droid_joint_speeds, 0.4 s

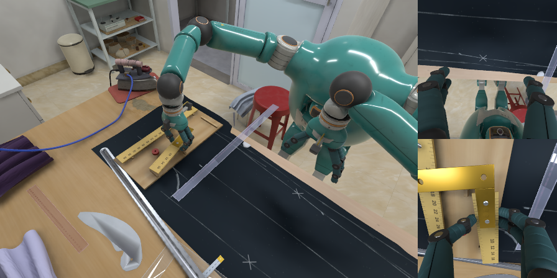R joints 127 80 -95 88 106 -83 -67, 576 -327 61, 1 0 -100, -17 99 0, 35, tips 0 -27 145, 12 25 146, -12 25 146. L joints 118 49 -49 108 -76 113 -1, 434 64 165, 0 0 -100, 0 -100 0, 126, tips 0 75 145, 12 -74 147, -12 -74 147. Torso joints 334. Base. Camera 895 105 672, -49 -44 -75, -67 75 0

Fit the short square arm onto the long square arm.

[-0.11, 0.52, 0.15, 0.66, -0.08, -0.03, -1.27, 0.84, 0.000, 0.000, 0.000, 0.000, 0.000, 0.000, 0.000, 0.000, 0.000, 0.00, 0.00, 0.00, 0.00, 0.00, 0.00, -0.01, 0.00, 0.000, 0.000, 0.000, 0.000, 0.000, 0.000, 0.000, 0.000, 0.000, 0.000, 0.000, 0.000, 0.000]
